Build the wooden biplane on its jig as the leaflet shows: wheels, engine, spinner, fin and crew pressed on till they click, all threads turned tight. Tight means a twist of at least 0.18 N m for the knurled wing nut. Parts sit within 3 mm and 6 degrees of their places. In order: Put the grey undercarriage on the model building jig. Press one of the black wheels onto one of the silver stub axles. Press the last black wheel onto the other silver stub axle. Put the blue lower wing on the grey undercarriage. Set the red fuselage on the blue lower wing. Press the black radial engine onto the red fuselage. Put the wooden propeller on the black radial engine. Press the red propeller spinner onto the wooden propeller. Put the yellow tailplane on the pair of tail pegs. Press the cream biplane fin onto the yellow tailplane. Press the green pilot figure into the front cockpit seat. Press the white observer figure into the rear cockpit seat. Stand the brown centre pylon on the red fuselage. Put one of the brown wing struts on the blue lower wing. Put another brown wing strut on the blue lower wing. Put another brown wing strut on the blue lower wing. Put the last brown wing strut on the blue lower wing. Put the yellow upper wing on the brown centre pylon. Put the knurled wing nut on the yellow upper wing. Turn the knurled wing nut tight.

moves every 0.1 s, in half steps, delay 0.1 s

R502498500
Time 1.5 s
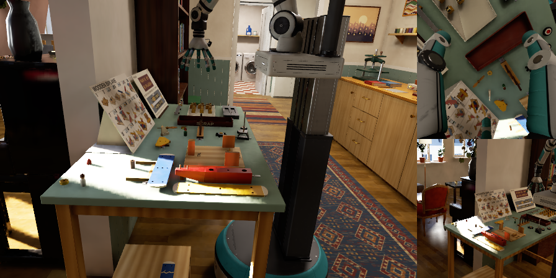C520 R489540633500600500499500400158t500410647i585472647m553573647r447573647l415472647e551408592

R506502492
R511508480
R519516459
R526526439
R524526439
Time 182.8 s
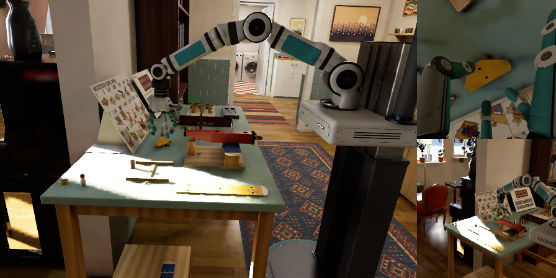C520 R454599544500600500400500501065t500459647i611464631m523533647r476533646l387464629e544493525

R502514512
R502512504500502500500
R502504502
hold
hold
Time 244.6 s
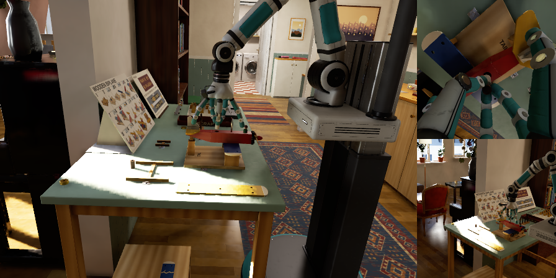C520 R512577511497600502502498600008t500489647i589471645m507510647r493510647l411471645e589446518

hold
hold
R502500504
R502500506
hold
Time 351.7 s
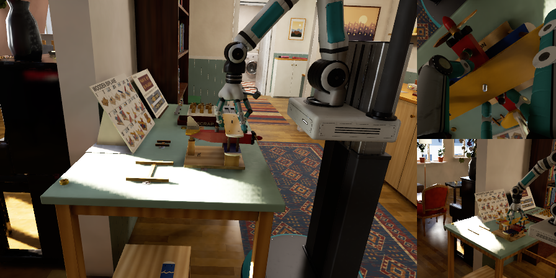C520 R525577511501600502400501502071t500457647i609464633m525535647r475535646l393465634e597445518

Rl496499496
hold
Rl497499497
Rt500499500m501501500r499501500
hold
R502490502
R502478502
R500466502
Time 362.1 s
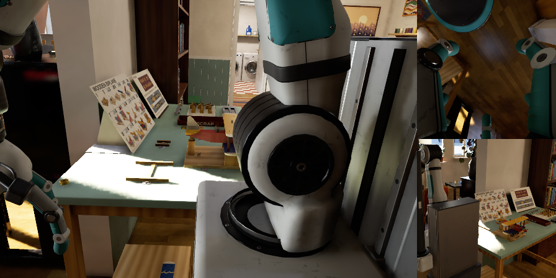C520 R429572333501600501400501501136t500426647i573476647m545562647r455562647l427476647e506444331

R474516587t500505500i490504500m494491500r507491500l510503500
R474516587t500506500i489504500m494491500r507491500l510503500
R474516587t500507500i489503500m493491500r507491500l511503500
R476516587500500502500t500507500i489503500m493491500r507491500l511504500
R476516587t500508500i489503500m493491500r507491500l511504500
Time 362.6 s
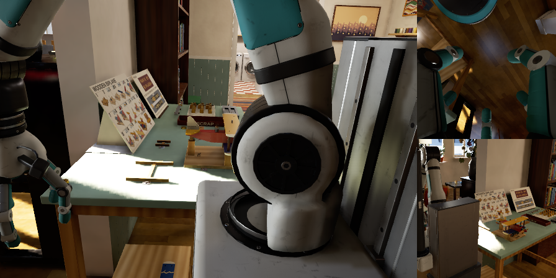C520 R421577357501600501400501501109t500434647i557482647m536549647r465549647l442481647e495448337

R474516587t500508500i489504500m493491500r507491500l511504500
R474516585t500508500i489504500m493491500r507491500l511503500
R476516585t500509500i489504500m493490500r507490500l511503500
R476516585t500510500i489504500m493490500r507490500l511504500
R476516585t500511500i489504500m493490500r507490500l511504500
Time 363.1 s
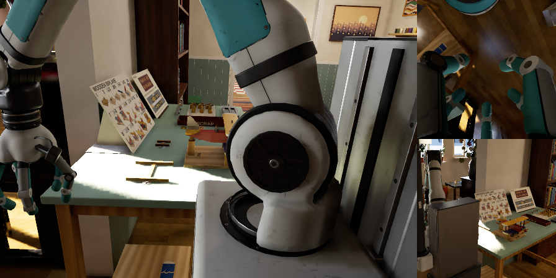C520 R413582380501600500400501501078t500447647i541487647m526536647r475535647l458486647e484453348

R476516585500502500500t500511500i490503500r503495500l511504500
R474514585t500511500i495501500m496495500r503495500l506502500
R474516583t500511500i496501500m497496500r502496500l504501500
R476516583502500502500
R476516585t500506498i490503497m494491496r507491496l510503496
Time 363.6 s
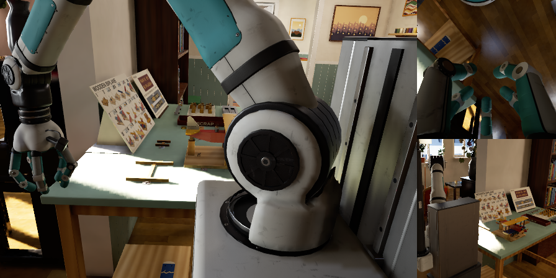C520 R406587403501600500400501502049t500464647i529491647m518525647r482525647l471491647e474463360

R476514585t500501500i499500500m500499500r501499500l501500500
R476516585t500501500i501500500m501500500r500501500l500500499
R474516583t500507498i493502497m496494497r504494497l507502497
R474516583t500503500i502499500m501502500r499502500l498499500
R476516583500502502500i503499501r498503501
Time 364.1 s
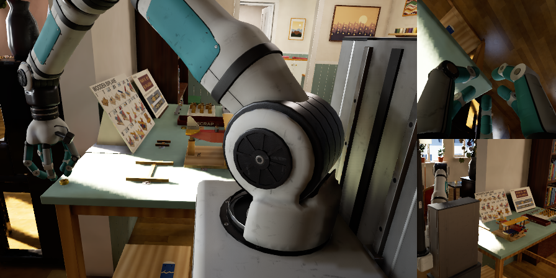C520 R398591426501600500400501501038t500470646i525492646m515520646r485521646l476492645e467477373

R476516583l494498502
R478516581
R480518570l499500501
R483524554
R491528528
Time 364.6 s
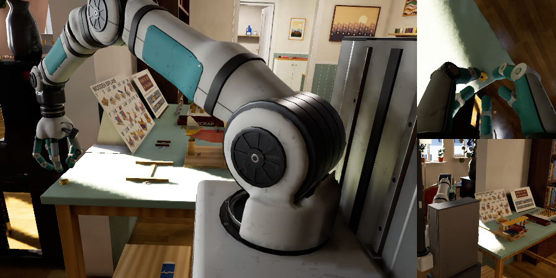C520 R391597449500600499400500502041t500471646i527491646m517523646r483523647l472491646e461497385

R498526510
R500512502
hold
hold
hold
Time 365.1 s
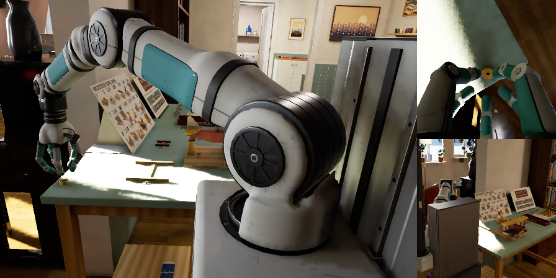C520 R389602453500600500400500502041t500471646i527491646m517523646r483523647l472491647e460505388

hold
R502496496
R504496494
hold
hold
R500508498
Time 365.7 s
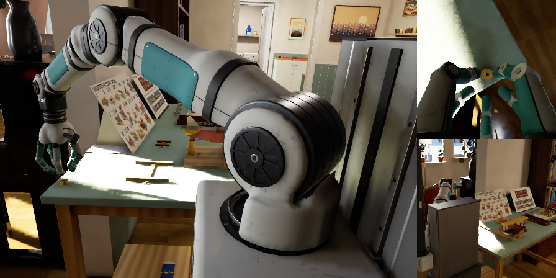C520 R390602452500600500400500502041t500471646i527491646m517523646r483523647l472491647e460504388

R500520498
R500534496
R500540496
R502534498
R502522498
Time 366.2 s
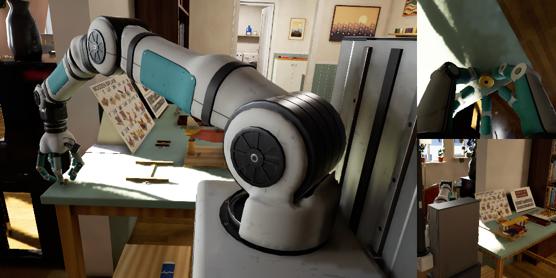C520 R389610452500600500400500502041t500471646i527491646m517523646r483523647l472491647e459508388

R502508498
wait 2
Rt500501500i499501500m500499500r501499500l502501500
Rt500505500i495502500m498497500r503496500l505502500
Rt500508500i492503500m495494500r505493500l508503500
Rt500510500i490503500m494492500r506491500l510503500
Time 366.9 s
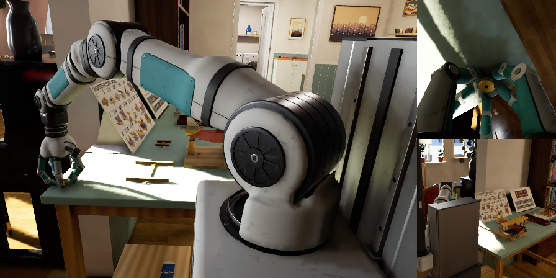C520 R389612452500600500400500502039t500473646i526492647m516522646r484522647l474492647e458510389

Rt500502499i497501499m498498499r502497499l503501499
Rt500505498i492503496m495494497r505493496l509503496
Rt500509496i487504493m493490494r508489493l513504493
Rt500511495i485505492m492488493r509488492l515505492
R502496500t500506498i490503496m496494497r506492496l509502496
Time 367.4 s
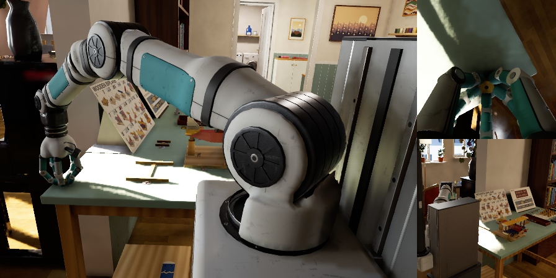C520 R389612452500600500400500502021t500482645i518494646m511515645r489515645l483495645e458510389

hold
R502496498i490503495
R502490498t500506497m495494496
R502478498
R502456498
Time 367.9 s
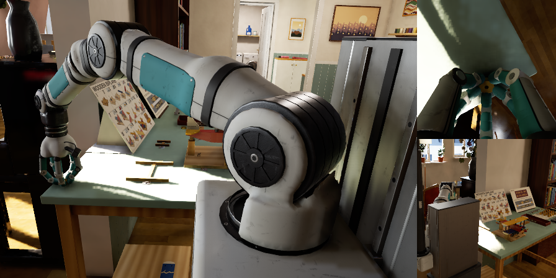C520 R389612452500600500400500502020t500482646i518494646m511515645r489515646l483495646e459509389

R502436498
R502418498
R502408498
R502404498
R502408498
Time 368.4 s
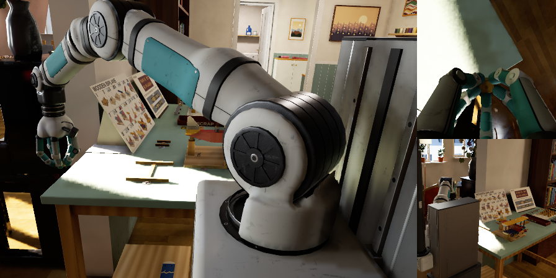C520 R389594452500600500400500502020t500482646i518494646m510515645r489515646l483495646e461500386

R502428498
R502454498
R502478498
R502492498i490504495r507493495
hold
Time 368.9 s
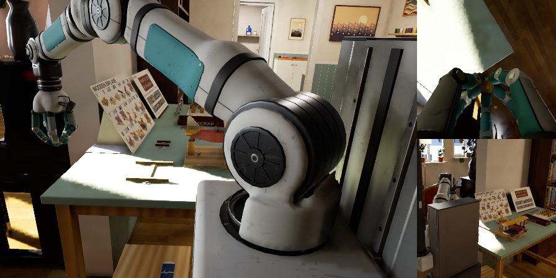C520 R389578452500600500400500502020t500482646i518494646m510515645r489515646l483495646e463494385

hold
R502496498 B498499500
B491497500
B480493500
B469489500
B460486500
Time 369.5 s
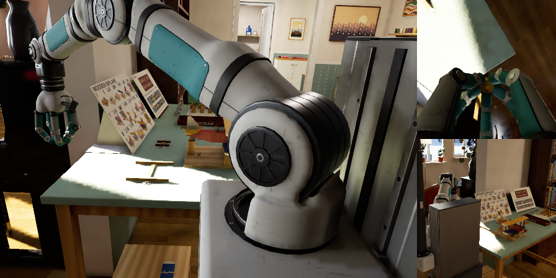C520 R393579453500600500400500502020t500482646i518494646m510515645r489515646l483495646e467494386

B453483500
B447481500
B442479500
B439478501
B437478501
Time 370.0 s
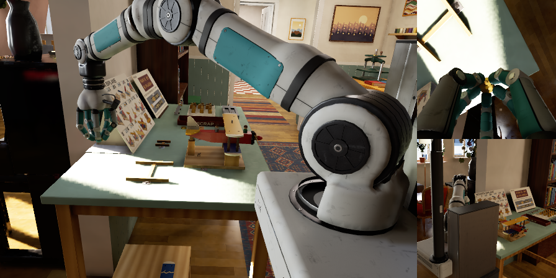C520 R420578463500600500400500502020t500482646i518494646m510515645r489515646l483495646e493494396

B438478500
B440479500
B444480500
B450482500
B457485500
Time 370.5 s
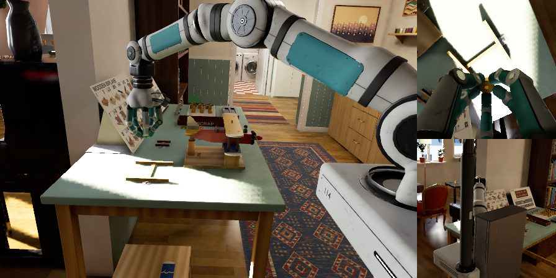C520 R453578475500600500400500502020t500482646i518494646m510515645r489515646l483495646e526494407

B465488500
Ri490505495m496494497l509501496 B475491500
B485495500
R498500498
hold
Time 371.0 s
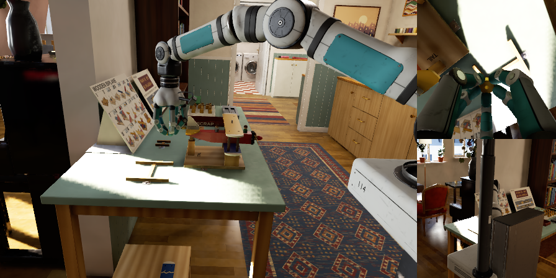C520 R470578481500600500400500502021t500482646i518495646m511515645r489515646l483495646e543494413

hold
hold
hold
hold
hold
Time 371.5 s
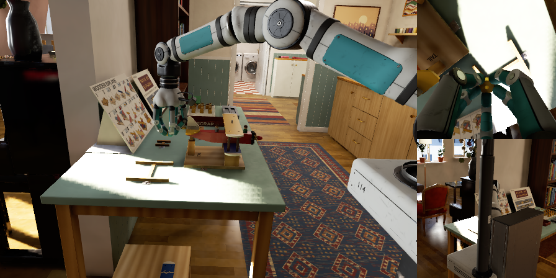C520 R470578480500600500400500502021t500482646i518495646m511515645r489515646l483495646e543494413

hold
R514488504500490500500
R530476513500476500500
R553458525500456500500
R569446535500438500500
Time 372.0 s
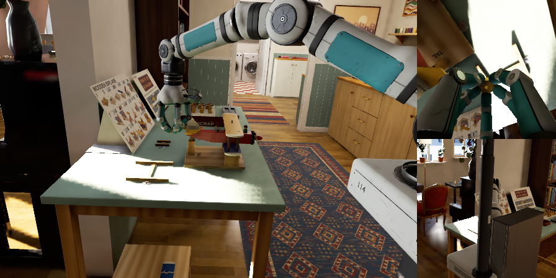C520 R474575483500600500401500489021t500482646i518495646m511515645r489515646l483495646e545492413

R581448540500428500500t500507496i488504493m494493496r507491494l510502495
R587460542500422500500t500508495i486505492m493491495r508490493l511503494
R587474542500422500500t500509495i485505491m493490494r509489492l513503493
R587484544500422500500r510489492
R587492544502422500500
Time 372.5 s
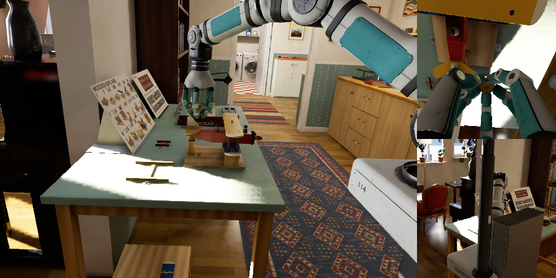C520 R496565495500600500431500428020t500483645i518495646m510515645r489515646l483495646e556482416

R587496544502422500500
R587496542500420498500
R585498542500422498500
R575500536500432500500
R561506529502446500500
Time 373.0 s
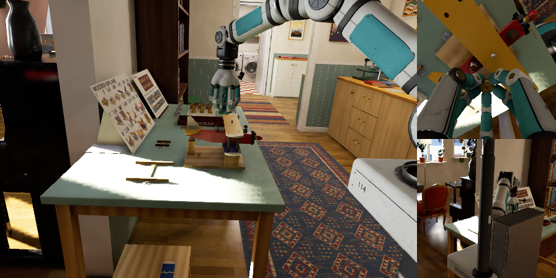C520 R519565508500600500496500400020t500483645i518495646m510515645r489515646l483495646e566479421

R538518515502466500500
R518526506500484500500
R506518502
hold
hold
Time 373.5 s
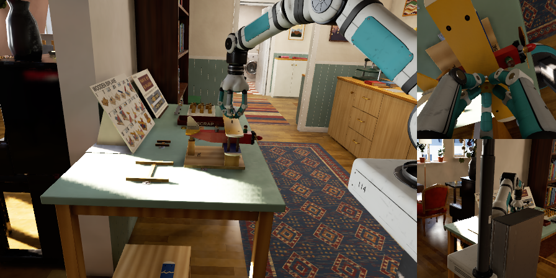C520 R525570511500600500518500402020t500483645i517495646m510515645r489515646l483495646e570480423

hold
R500502498502496500500
R500506498502490500500
R502508498500490500500
R502506498500490500500m492490493
R502504498500490500500
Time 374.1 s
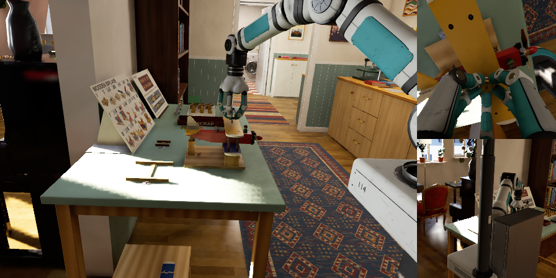C520 R525571511500600500524500403020t500483645i517495646m510515645r489515646l483495646e570481423

R502502498500490500500
R502504498
R502504498
hold
hold
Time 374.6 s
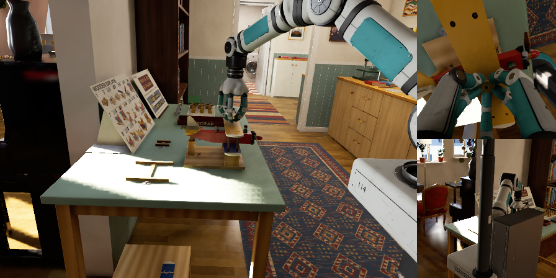C520 R525573511500600500530500404020t500483645i517495646m510515645r489515646l483495646e569481424

hold
R502500498
R502502498
R502504498i486506492
R502502498500506500500
R502500498500538500500
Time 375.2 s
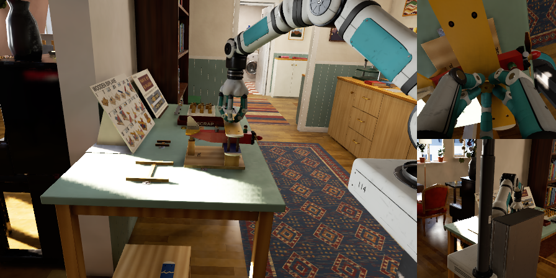C520 R525574511500600500529500404020t500483645i517495646m510515645r489515646l483495646e569481424

R502498498500574500500
R502498498500594500500
R502498498500602500500
R502498498500604500500
R502498498502606500500
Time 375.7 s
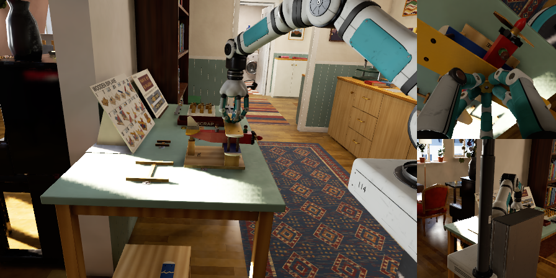C520 R525574511500600500455500411020t500483645i518495646m510515645r489515646l483495646e569482424

R502498498502606500500
R502498498500604502500
R502498498500604502500
R502496498500606500500
R502496498500606500500
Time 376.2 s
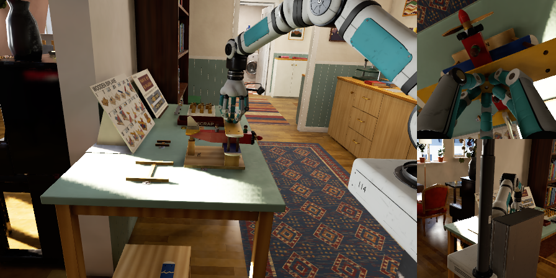C520 R526574511500600500401500489020t500483645i518495646m510515645r489515646l483495646e570481424

R502498498500606500500
R502498496500606500500
R502498496500604500500
R502498498500604500500
R502498498500606500500
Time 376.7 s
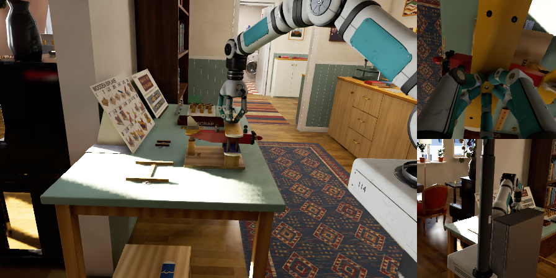C520 R526574511500600500436500577020t500483645i518495646m510515645r489515646l483495646e569481424

R502498496500606502500
R502498496500604502500
R502498498500604500500
R500498498500606500500
R500498498500606500500
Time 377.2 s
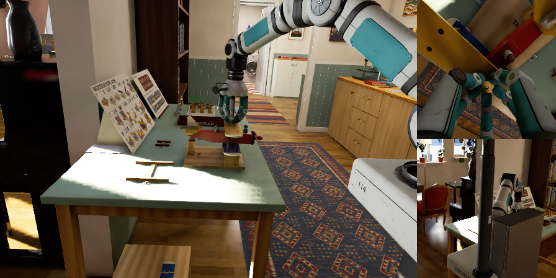C520 R525574511500600500530500595020t500483645i518495646m510515645r489515646l483495646e569481424

R502498498500606500500
R502498498500606500500t500508496i486507492r510489492l513501494
R500496498500604500500
R500498498500604500500
R502498498502606500500
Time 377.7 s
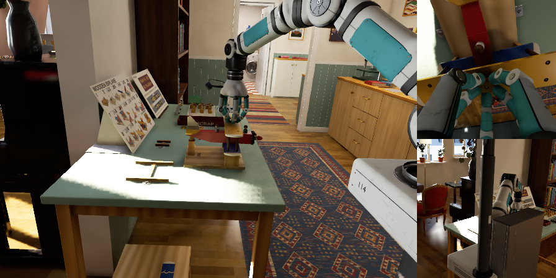C520 R525574511500600500596500527020t500483645i518495646m510515645r489515646l483495646e569482424

R502498498502606500500
R500498498500606500500
R500498498500602500500
R502498498500596500500
R502498498500568500500
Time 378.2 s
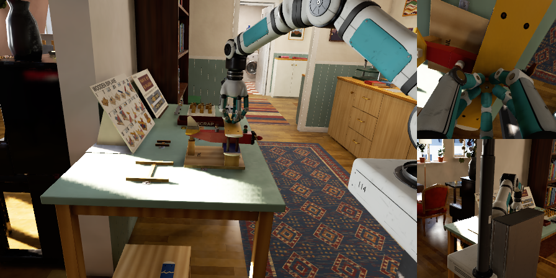C520 R525575511500600500576500435020t500483645i518495646m510515645r489515646l483495646e569482424

R502498498500530500500
hold
hold
R502498498502500500500t500506497i490504494m494493495r507493494l509502495
Rt500502500i497501499m498498499r502498499l503501499
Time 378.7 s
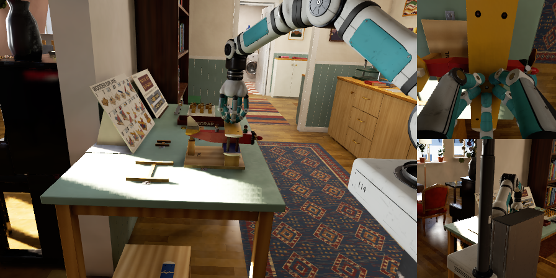C520 R525575511500600500560500420020t500483645i518495646m510515645r489515646l483495646e569482424

Rt500499500i501500500m500501500r500501500l499500500
hold
Rt500499500i501500500m500501500r500501500l499499500
Rt500499500m501501500r500501500
Rt500498500i502500500m501501500r499501500l498499500
Rr499501499
hold
Rt500499500i501499500m501501500r499501500l498499500
R500496498500492500500t500498500r499501501
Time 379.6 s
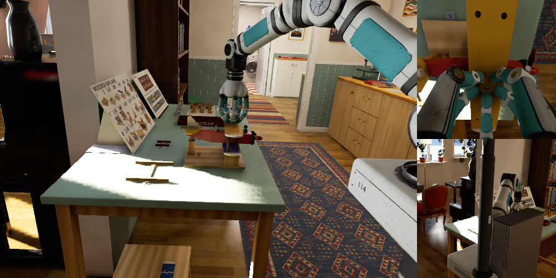C520 R525575511500600501560500420026t500479646i521494646m512517646r488517645l480494646e569482424

R502496498500458500500i501499500r499501501
R502496498500424500500m501501501
R504496498500404500500
R502498498500398500500
R502498498500396500500r500501500
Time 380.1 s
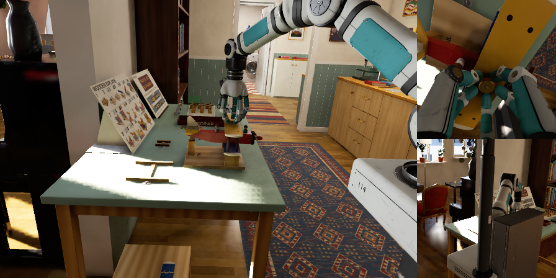C520 R525574511500600501591500458030t500477646i522493646m513519646r487518646l478493646e569481424

R502498498500394500500
R502498498500394500500t500499501
R502498498500396500500
R502496498500396500500
R502496498500394500500
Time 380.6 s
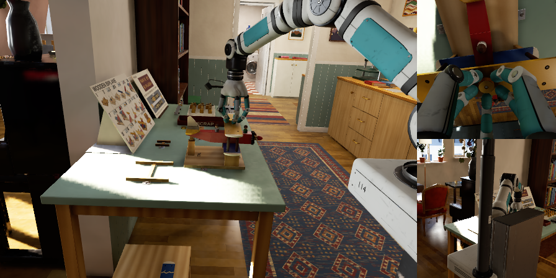C520 R525575511500600501585500552031t500476647i522493646m513519647r487519646l478493646e569481424

R502498498500394500500l499500500
R502498498500394500500
R502498496500396500500
R500496496500396500500
R500496498500394500500
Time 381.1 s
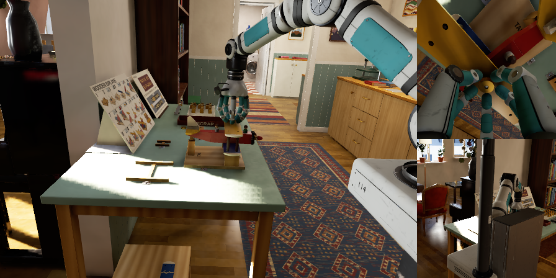C520 R526574511500600500502500600031t500476647i522493646m513519647r487519646l478493646e570481424

R502498498500394498500
R502498498500396498500
R502498498500396500500
R502498498500394500500
R502498498500394500500
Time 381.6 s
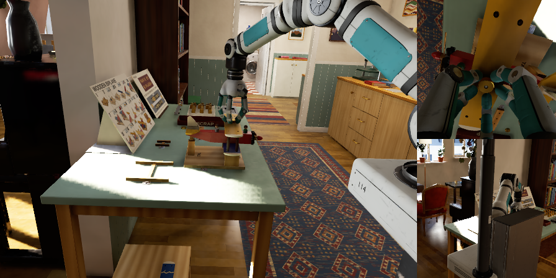C520 R525574511500600500417500556031t500476647i522493646m513519647r487519646l478493646e569481424

R500498498500396500500
R502498498500396500500
R502496498500394500500
R502496498500394500500
R502498498500396500500
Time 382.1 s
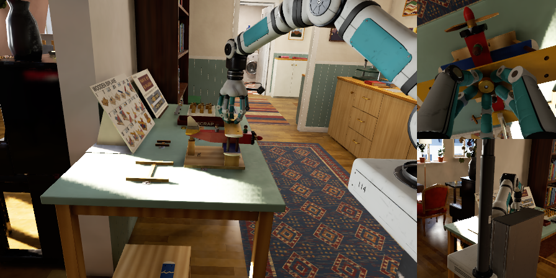C520 R525574511500600500408500461031t500476647i522493646m513519647r487519646l478493646e569482424

R502498498500396500500
R502498498500394500500
R502498498502394500500
R502498498502398500500
R502496496500406500500t500501500m500499500
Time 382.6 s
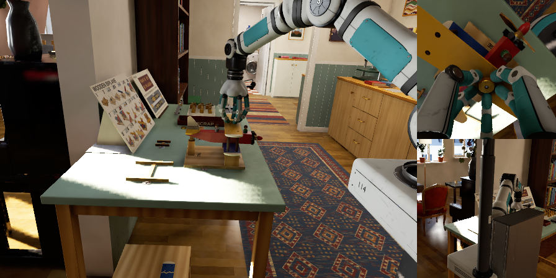C520 R525574511500600500482500402031t500476647i522493646m513519647r487519646l478493646e569482424

R502496498500436500500t500505500i496501500m498496500r502497500l503501500
R502498498500472500500t500506500m497496500r502496500l504501500
R502498498t500505500i495501500m497496500r502496500l504501500
Rt500501499i496501500r502497500l504501500
Rt500504498i496501498m496495497r503497498l504501498
